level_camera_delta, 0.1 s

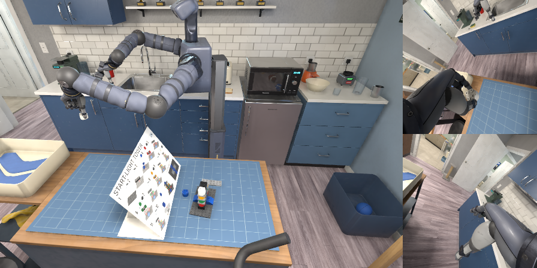R -594 448 1196, -19 98 9, -89 -21 41, 96, tips 15 -12 123, 21 106 124, 4 106 125, -13 107 122, -28 104 102. L -525 433 782, 0 100 1, 67 0 -74, 13, tips 13 -27 124, 15 -67 125, 6 -45 63, -10 -43 56, -22 -42 51. Base. Camera 819, 0 57 82, 100 1 0

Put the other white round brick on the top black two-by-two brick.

R502499500500500500500t500500500i500500500r500500500 L502499501500499501487t505463483i508537482m500500500r500501500l501500500 B453498565
